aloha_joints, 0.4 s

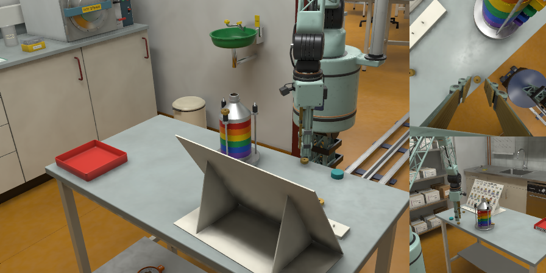R joints -23 41 122 0 17 75, 623 247 68, 0 0 -100, -79 -61 0, 44. Torso joints 156. Base. Camera 1793 890 756, -66 -62 -44, -66 75 -6
[-0.395, 0.721, 2.124, -0.008, 0.299, 1.313, 0.25, 0.156, 0.000, 0.000, 0.000]

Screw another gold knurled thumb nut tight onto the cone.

[-0.398, 0.769, 2.122, -0.006, 0.253, 1.316, 0.25, 0.156, 0.000, 0.000, 0.000]
